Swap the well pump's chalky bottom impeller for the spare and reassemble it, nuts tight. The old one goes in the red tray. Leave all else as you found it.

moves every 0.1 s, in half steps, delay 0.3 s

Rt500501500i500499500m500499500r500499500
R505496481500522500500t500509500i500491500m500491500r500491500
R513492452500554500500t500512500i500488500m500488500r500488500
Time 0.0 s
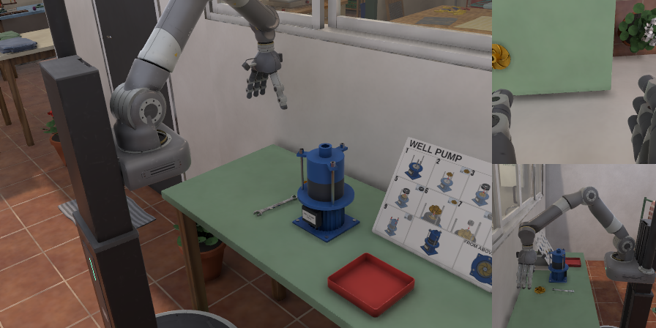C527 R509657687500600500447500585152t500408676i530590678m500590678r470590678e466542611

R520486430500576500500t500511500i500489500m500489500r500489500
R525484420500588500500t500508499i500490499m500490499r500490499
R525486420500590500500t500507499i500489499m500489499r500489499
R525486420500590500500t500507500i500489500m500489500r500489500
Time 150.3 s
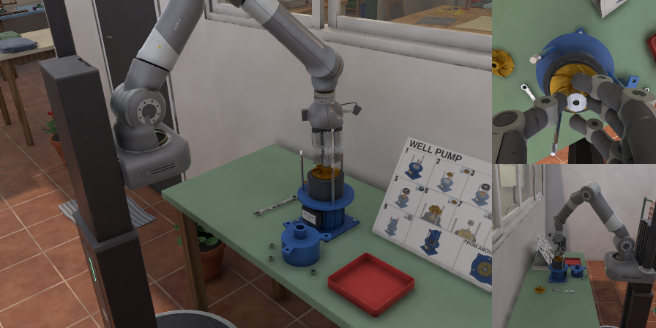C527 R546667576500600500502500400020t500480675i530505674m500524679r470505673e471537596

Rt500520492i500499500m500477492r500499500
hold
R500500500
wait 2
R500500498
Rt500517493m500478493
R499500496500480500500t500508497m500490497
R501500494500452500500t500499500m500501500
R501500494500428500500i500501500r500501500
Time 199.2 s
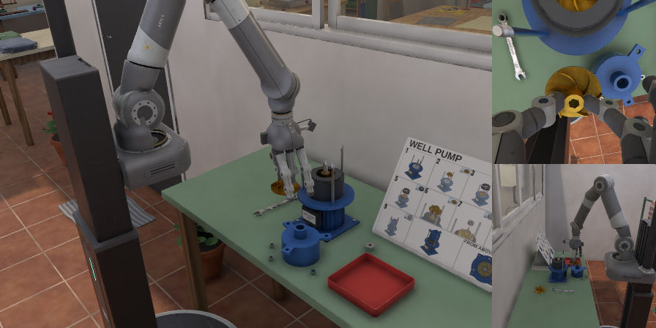C527 R510680565500600500519500402020t500477675i530595676m500520678r470595677e460527581

R474586514500560500500
R483582508500554500500
R489572506502546498500
R494560503502536498500
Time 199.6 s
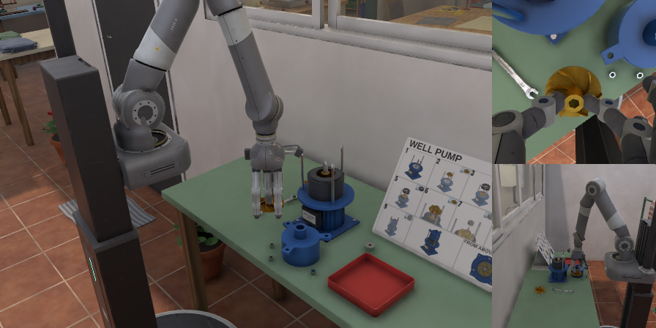C527 R502699570500600500472499404020t500477675i530595676m500520678r470595677e475536586

R500544500502524500500
R502530502502510500500
R503518504
hold
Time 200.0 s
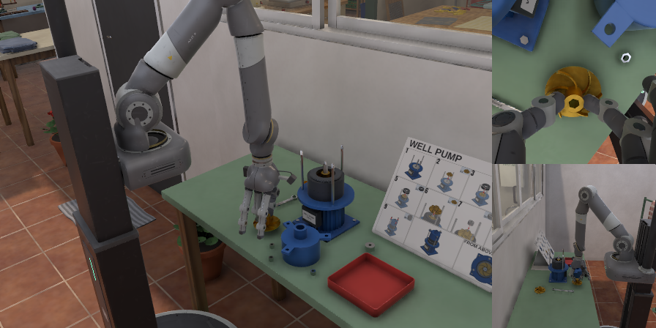C527 R500714570499600500446499416020t500477675i530595676m500520678r470595677e489546574

hold
R500500500t500508497m500487495
R500500500t500503499m500495498
Rt500499500m500501500
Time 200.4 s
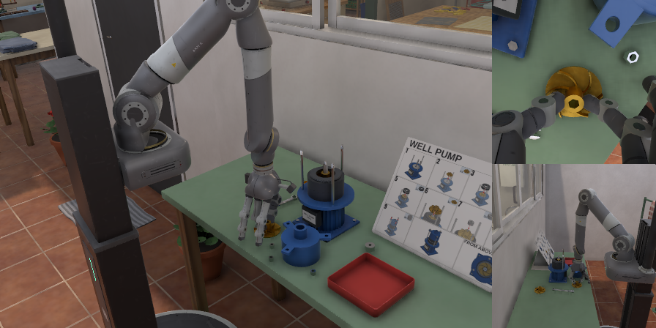C527 R500716571500600500445500416020t500477675i530595676m500520677r470595677e492548569

Rt500498500m500502500
Rt500497500m500503500
Rt500496500m500504500
Rt500489500i500514493m500512500r500514493
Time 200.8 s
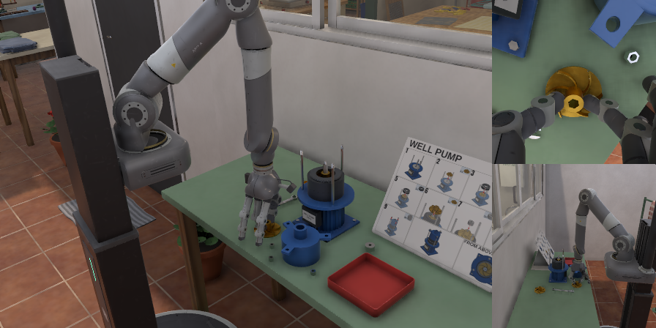C527 R500716571500600500445500416022t500476676i530595676m500521678r470595677e492548568

Rt500481500i500517491m500519500r500517491
Rt500475500i500517490m500525500r500517490
Rt500471500i500515490m500528500r500514490
Rt500470500i500513490m500529500r500512491
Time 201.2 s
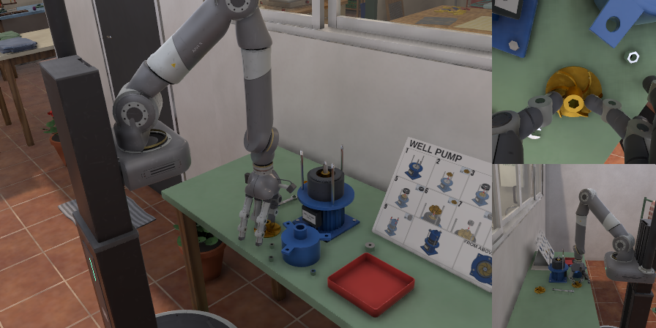C527 R500716571500600500445500416036t500469676i530601674m500529678r470601674e492548568

Rt500475500i500511491m500525500r500511491
Rt500482500
Ri500505496r500504496
hold
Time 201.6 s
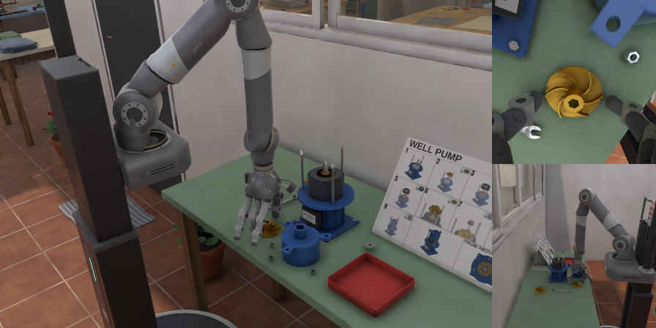C527 R500716571500600500445500416107t500435676i530620661m500565678r470620661e492548568

Ri500505496
Ri500502498
hold
Ri500501499
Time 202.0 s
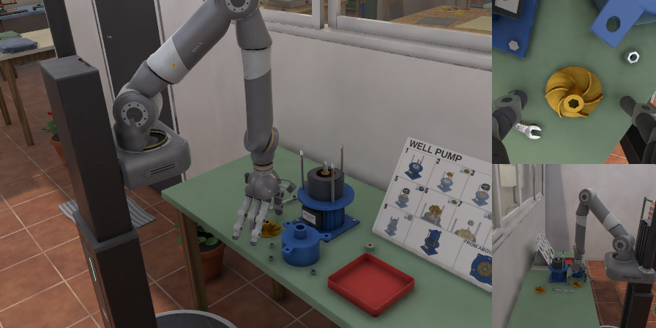C527 R500716571500600500445500416123t500426676i530624658m500572678r470624657e492548568

hold
R500498500
R500482500
R500462500
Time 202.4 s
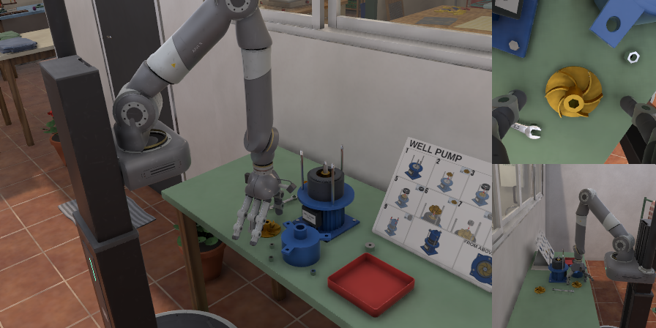C527 R500716571500600500445500416124t500425676i530623659m500572678r470624657e492548568

R500452502e450462576
R505448507e445464568
R514442510e439464565
R518436516e433464554
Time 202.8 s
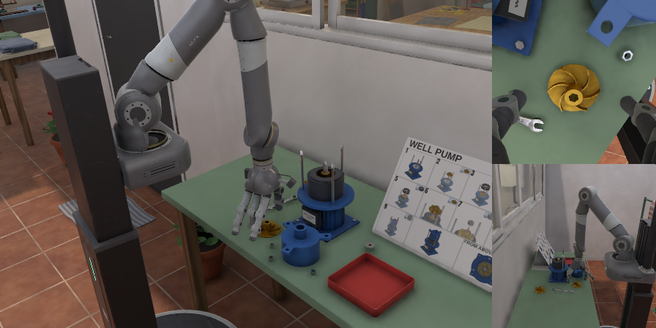C527 R500709571500600501445500416124t500425676i530623658m500572678r470624657e484543579

R524432525e433466538
R537428535e433470538
R553426543e439478537
R561426548e450484531
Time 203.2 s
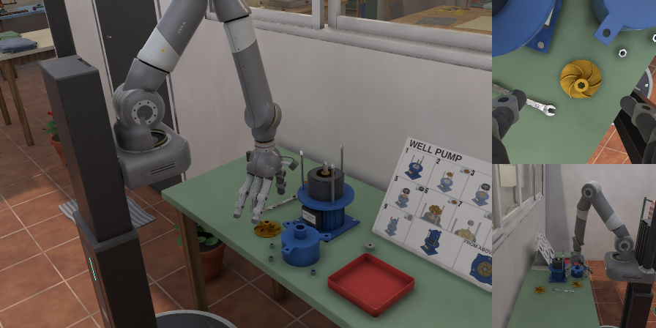C527 R505693576500600501445501416124t500425676i530624658m500573678r470624657e470534589

R566424541e463488521
R573422528e477492509
R576422509
R577424491
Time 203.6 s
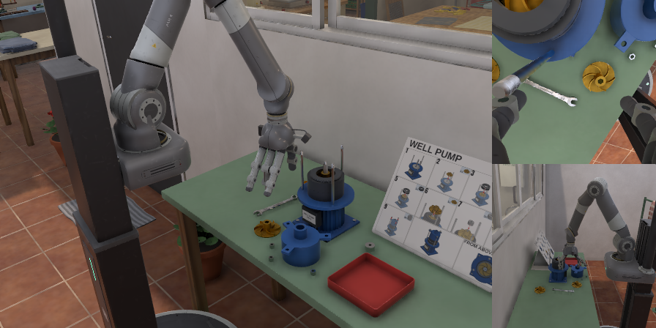C527 R517678584500600500445500416124t500425676i530624658m500573678r470624657e458530595

R577426475500500500500
R577430461
R571446458
R557480464
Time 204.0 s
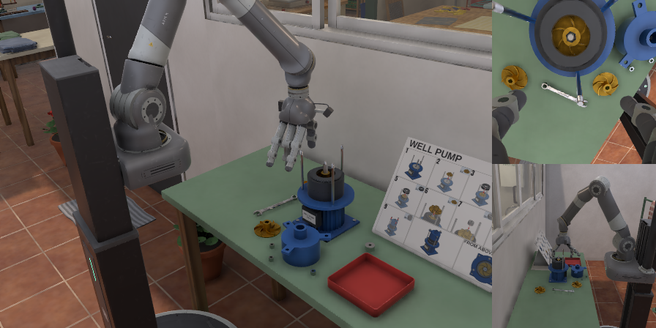C527 R533661583500600500445500416124t500425676i530624658m500573678r470624657e457529594

R541506476
R521508489
hold
hold
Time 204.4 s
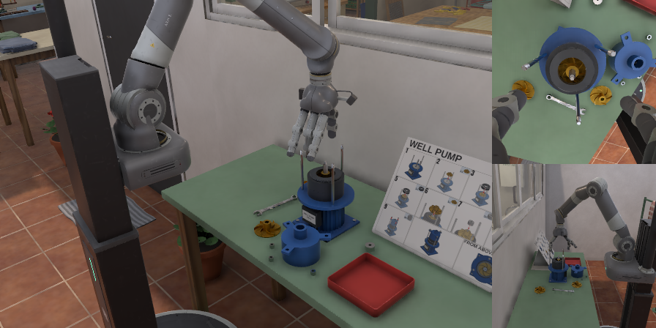C527 R545655575499600500445500416124t500425676i530624658m500573678r470624657e464532593

hold
R502538502
R502574500
R502590500
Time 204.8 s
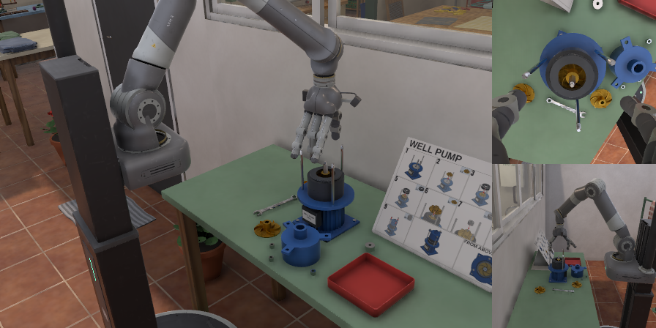C527 R546655575500600500445500416124t500425676i530624658m500573678r470624657e465532593

R500588500
R498576500
R498560498
R500534498
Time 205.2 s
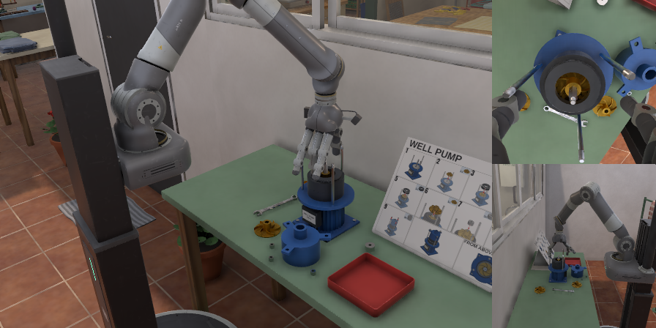C527 R546673575499600500445500416124t500425676i530624658m500573678r470624657e474540596

hold
hold
hold
R500500502t500504499i500501499m500496500
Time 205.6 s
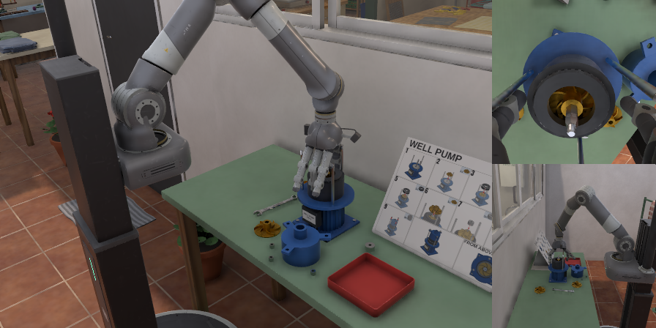C527 R546681575500600500445500416124t500425676i530624658m500573678r470624657e479543597

Rt500512499m500488500
Rm500488500
Rt500509500m500490500
Rt500494500m500499500
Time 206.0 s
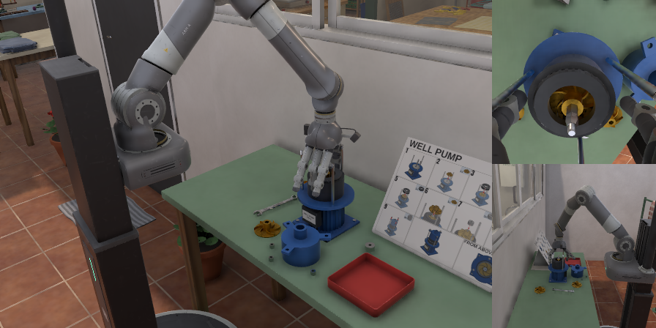C527 R546681575500600500445500416116t500429676i530623659m500569678r470624657e478543597

Rt500498501i500501499m500493501r500499501
Rt500504501i500497502m500486500r500495504
R500500500t500510501i500493505m500480500r500493506
Ri500492507r500492506
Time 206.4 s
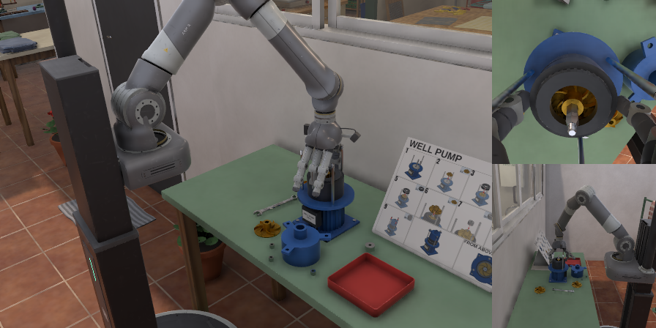C527 R546681575500600500445500416107t500430676i530622659m500561678r470624657e478543597

Rt500515501i500494504m500479499r500492506
Ri500497502r500492506
Rt500515500i500496503r500492505
Ri500493504r500492505
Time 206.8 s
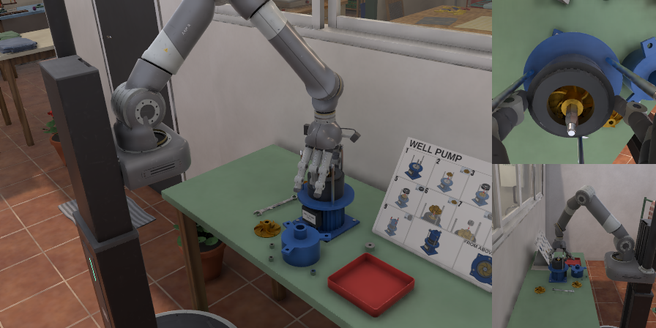C527 R546681575500600500445500416103t500431676i530612668m500558678r470616663e478543597

Ri500495503r500492505
Ri500498501r500492505
R500498500i500496502r500492504
R500484500r500492504
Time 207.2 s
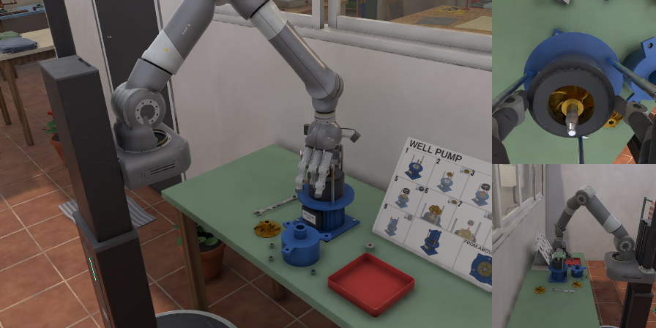C527 R546681575500600500445500416103t500432676i530605672m500558678r470607670e478543597

R500468500r500493504
R498446498i500496502
R500430498
R500414500
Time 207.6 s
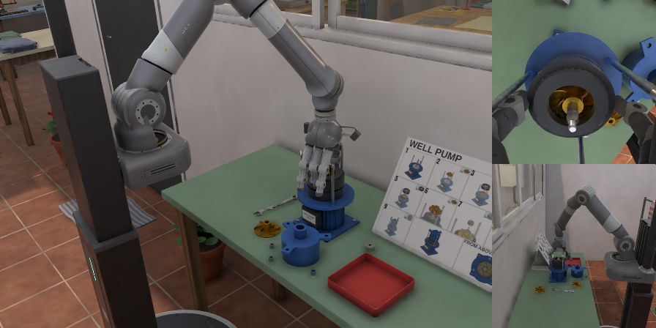C527 R546677575500600500445500416103t500432676i530601674m500558678r470597675e477542597

R498404502i500497501r500499500
R491404507
R478412515500498500500
R454442533500496500500t500514501i500497501
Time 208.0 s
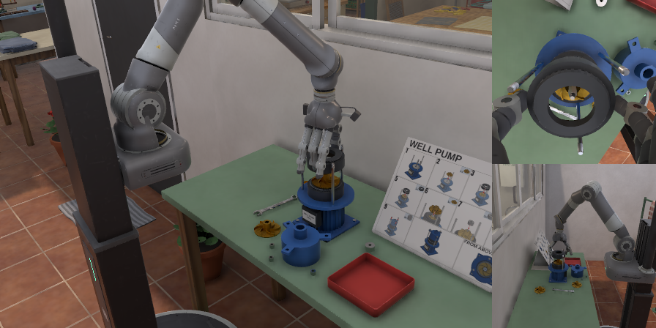C527 R546660575500600500445500416103t500432675i530599675m500559678r470595676e467534594

R430474548500494502500
R419498558498492502500
R418510560498494502500
R419518558500494502500
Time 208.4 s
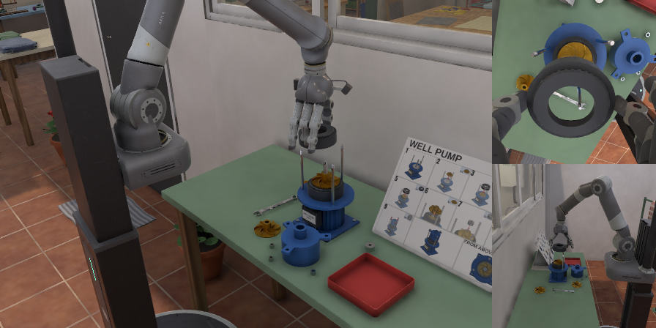C527 R534647583501600500448501415103t500432676i530595676m500559678r470594676e452526590

R421522556500494502500
R421526554500494502500
R423532553500494500500
R425540553500492500500
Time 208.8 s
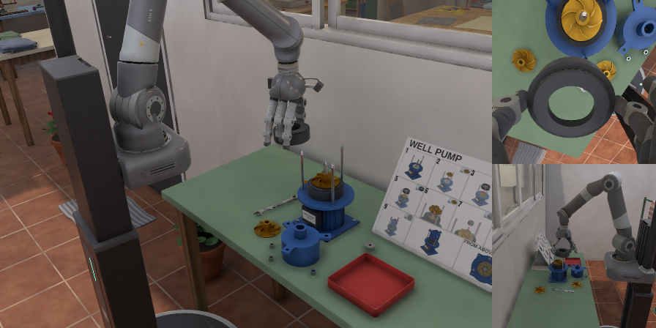C527 R516651596500600500452500412103t500432676i530595676m500559678r470594676e440521586

R427546553500492502500
R434556548500494502500
R439564543502494500500
R447572538502494500500
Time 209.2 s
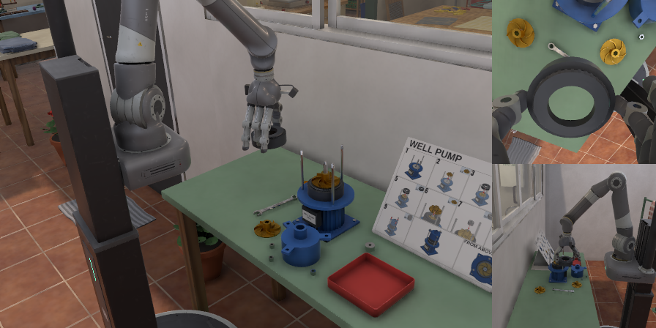C527 R502660606500600499456500410103t500432676i530595676m500559678r470594676e435520586

R454580531500494500500
R463586525500494500500
R469590523502494502500
R476592516502494502500
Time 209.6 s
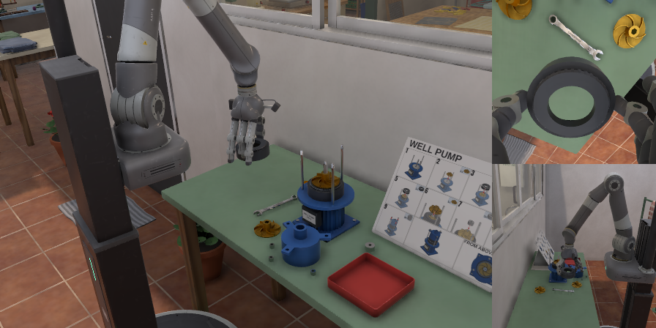C527 R489678616500600499461499408103t500432676i530594676m500559678r470594676e438524598

R483594510502494500500
R489594508502494500500
R493590505502494500500
R496572503
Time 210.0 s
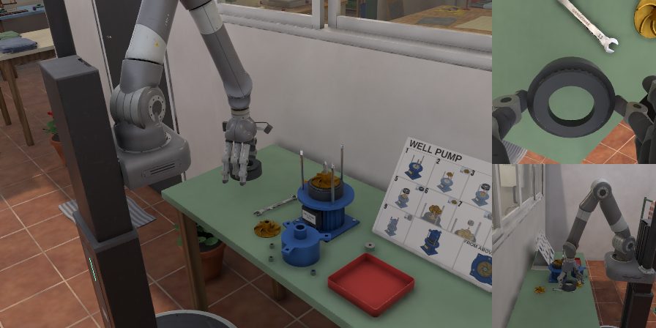C527 R484697619500600499465499406103t500432676i530594676m500559678r470594676e451535612

R500552502504496499500
R500536502
R500524500
R500512500
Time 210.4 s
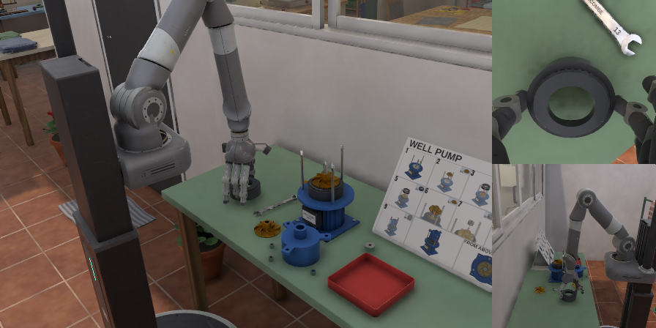C527 R483713620500600499468499405103t500432676i530594676m500559678r470594676e469546614

hold
hold
hold
hold
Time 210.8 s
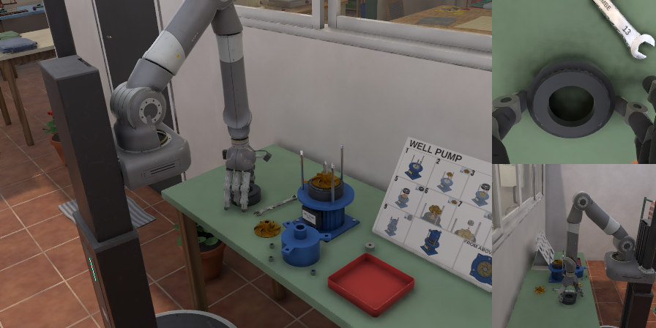C527 R483717620500600500468500405103t500432676i530594676m500559678r470594676e474549613

hold
R502500500t500507501m500489500
Rt500501500m500500501
Rt500499500m500502500
Rt500497500m500503500
R500500500500500500500t500496501m500503500
Rt500493501i500509496m500509500r500509496
Rt500493500i500517491m500511499r500517491
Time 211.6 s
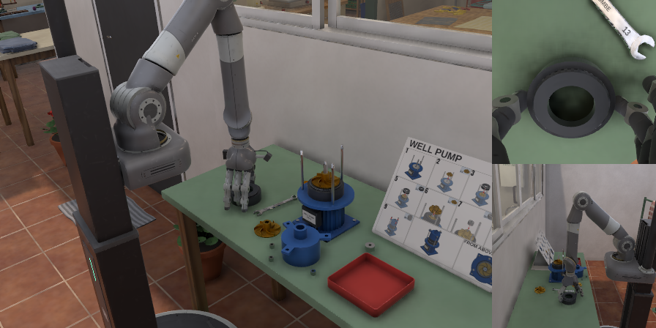C527 R483717620500600500468500405107t500431676i530594676m500561679r470594676e474549613

Rt500495500i500520488r500517491
Rt500499499i500516489r500516489
Rt500502500i500515489m500502500r500515489
R500486500r500512491
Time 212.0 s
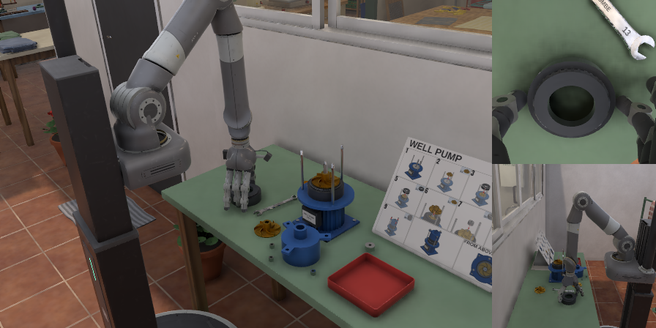C527 R483717620500600500468500405122t500424676i530605671m500570678r470605671e474549613

R500464500t500501500i500507494
R498460500r500503497
R498480500
hold
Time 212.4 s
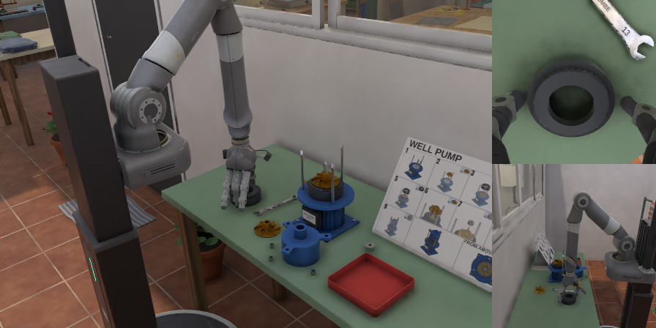C527 R483714620500600500468500405125t500425676i530623659m500573678r470623659e470546613

R502502500i500501499r500504496
hold
R505482495500502500500t500508500m500491500r500503497
R515452490500504500500t500512500m500488500r500503497e456464486
